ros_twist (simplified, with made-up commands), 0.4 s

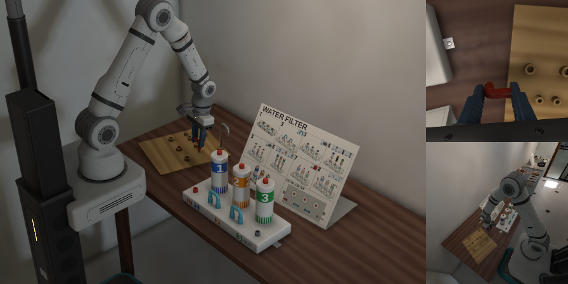R 465 -13 129, -13 2 -99, 12 99 0, 34. Base. Camera -796 -1515 1375, 56 63 -54, 75 -67 0

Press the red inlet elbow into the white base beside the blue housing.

twist: {linear: {x: -0.165, y: -0.158, z: 0.027}, angular: {x: 0.00, y: 0.00, z: 0.14}}
gripper: {position: 0.000}
cmd_vel: {linear: {x: 0.000, y: 0.000}, angular: {z: 0.000}}
